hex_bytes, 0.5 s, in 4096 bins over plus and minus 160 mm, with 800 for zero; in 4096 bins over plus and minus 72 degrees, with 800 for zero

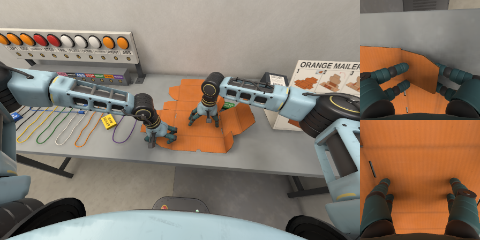R 117 487 359, 0 100 1, -100 0 7, 112, tips 18 -66 131, 19 66 131, -19 66 131, -19 -66 131. L -70 499 262, 21 98 -1, -98 21 6, 36, tips 19 26 110, 19 -26 110, -19 -26 110, -19 26 110. Base. Head 4 53. Camera 501, 0 80 60, 100 0 0

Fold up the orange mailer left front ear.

80080080080080080018180080080080080E8038008008008008008007FB4CC705800800800AC9800800800800800800800800800800800800800800800800800
